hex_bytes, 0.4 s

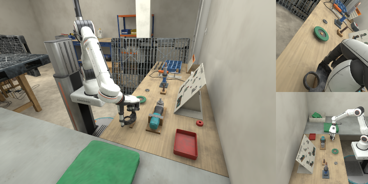R -69 527 613, 10 100 1, 46 -5 89, 85, tips 21 -9 177, 22 131 181, 9 64 89, -14 60 80, -31 59 73. Base. Camera 590, -1 50 87, 100 2 0

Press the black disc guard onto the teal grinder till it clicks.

79688F718799605AF07CB800800800800800800800800800800800800800800800800800800
